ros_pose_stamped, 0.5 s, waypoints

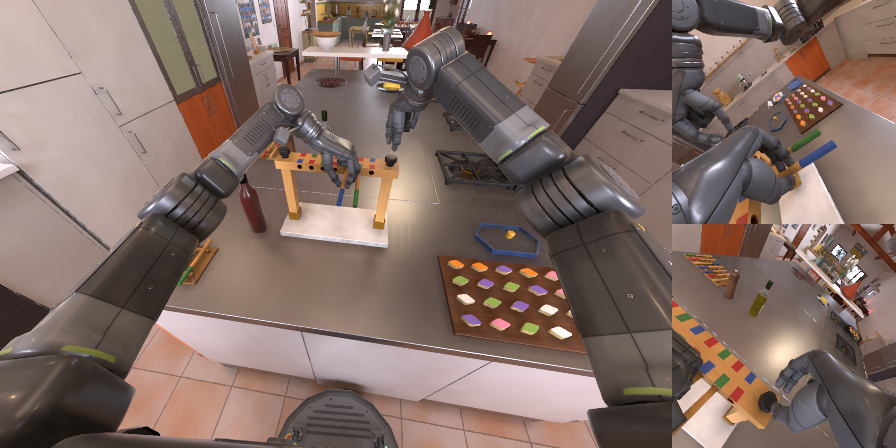R 655 -112 335, 0 0 -100, 100 5 0, 20, tips 15 29 124, 24 64 125, 7 65 126, -10 40 66, -21 39 60. L 572 16 260, -4 -18 -98, 10 98 -18, 7, tips 15 -35 124, 24 -57 125, 6 -58 125, -10 -43 56, -22 -42 51. Base. Head 4 45. Camera 76 5 604, 70 4 -71, 6 -100 0
right_pose: {position: {x: 0.6555, y: -0.1118, z: 0.3348}, orientation: {x: -0.688, y: -0.726, z: 0.001, w: 0.001}}
right_gripper: {position: 0.0202}
right_thumb: {thumb_x: 0.0152, thumb_y: 0.0293, thumb_z: 0.1244}
right_index: {index_x: 0.0237, index_y: 0.0644, index_z: 0.1248}
right_middle: {middle_x: 0.0065, middle_y: 0.0646, middle_z: 0.1256}
right_ring: {ring_x: -0.0099, ring_y: 0.0402, ring_z: 0.0662}
right_little: {little_x: -0.0214, little_y: 0.0391, little_z: 0.0598}
left_pose: {position: {x: 0.5719, y: 0.0160, z: 0.2604}, orientation: {x: -0.051, y: -0.994, z: 0.091, w: 0.017}}
left_gripper: {position: 0.0074}
left_thumb: {thumb_x: 0.0148, thumb_y: -0.0351, thumb_z: 0.1243}
left_index: {index_x: 0.0235, index_y: -0.0573, index_z: 0.1253}
left_middle: {middle_x: 0.0063, middle_y: -0.0577, middle_z: 0.1247}
left_ring: {ring_x: -0.0100, ring_y: -0.0435, ring_z: 0.0556}
left_little: {little_x: -0.0220, little_y: -0.0422, little_z: 0.0509}
base: {forward: 0.0000, left: 0.0000, turn_left: 0.000}
head: {pan: 0.063, tilt: 0.786}

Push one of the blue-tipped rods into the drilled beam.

right_pose: {position: {x: 0.6556, y: -0.1120, z: 0.3347}, orientation: {x: -0.688, y: -0.726, z: 0.002, w: 0.001}}
right_gripper: {position: 0.0201}
right_thumb: {thumb_x: 0.0148, thumb_y: 0.0289, thumb_z: 0.1246}
right_index: {index_x: 0.0237, index_y: 0.0646, index_z: 0.1249}
right_middle: {middle_x: 0.0065, middle_y: 0.0648, middle_z: 0.1254}
right_ring: {ring_x: -0.0100, ring_y: 0.0404, ring_z: 0.0660}
right_little: {little_x: -0.0210, little_y: 0.0385, little_z: 0.0594}
left_pose: {position: {x: 0.5789, y: 0.0147, z: 0.2602}, orientation: {x: -0.052, y: -0.994, z: 0.091, w: 0.016}}
left_gripper: {position: 0.0000}
left_thumb: {thumb_x: 0.0160, thumb_y: -0.0472, thumb_z: 0.1204}
left_index: {index_x: 0.0225, index_y: -0.0512, index_z: 0.1233}
left_middle: {middle_x: 0.0055, middle_y: -0.0530, middle_z: 0.1228}
left_ring: {ring_x: -0.0101, ring_y: -0.0437, ring_z: 0.0554}
left_little: {little_x: -0.0217, little_y: -0.0422, little_z: 0.0509}
head: {pan: 0.060, tilt: 0.786}
